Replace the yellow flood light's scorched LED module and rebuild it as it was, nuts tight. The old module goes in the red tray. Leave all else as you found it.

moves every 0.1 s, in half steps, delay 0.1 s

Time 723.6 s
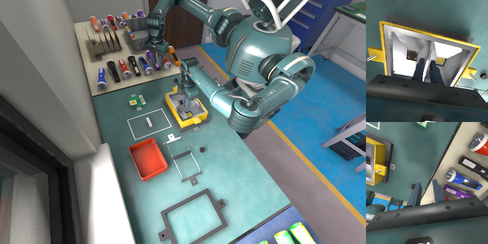C553 R476645450500600500411500546028e496586521 L514662397500600500543500410011e550601332

hold
hold
hold
R500500500500506500500 L500496500
R500500500500542500500 L500474500
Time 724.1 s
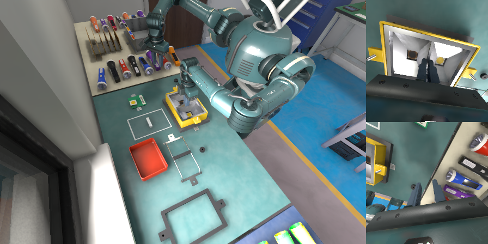C553 R476645450500600500411500546028e496586521 L514662397500600500543500410004e550601332

R500500500500580500500 L501448498
R500500500499596502500 L507426486
R500500500499600502500e504488500 L518418467
R500498500500602500500 L534440439
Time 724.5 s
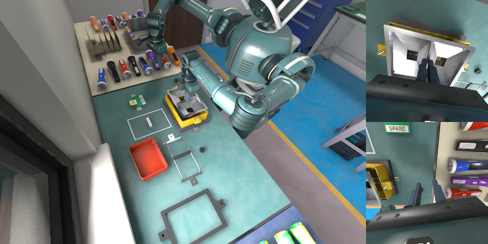C553 R476645450500600500443500582028e496586521 L514652396500600500543500410004e552597331

R500498500500600500500 L548470414e577486432
R500500500500600500500 L554490402
R500500500500600500500 L555498400
R500500500500602500500e504486497 L555500400
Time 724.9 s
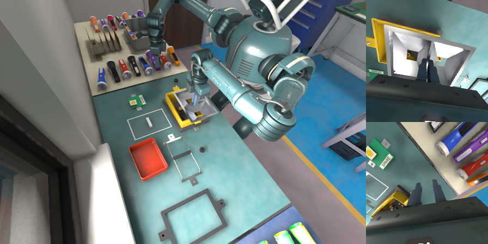C553 R476645450500600499514500599028e497584521 L523643379500600500543500410004e567593318

R500500500502594501500 L555500400
R500500500502558501500 L554500402
R500500500500522500500 L554500402
L554500402
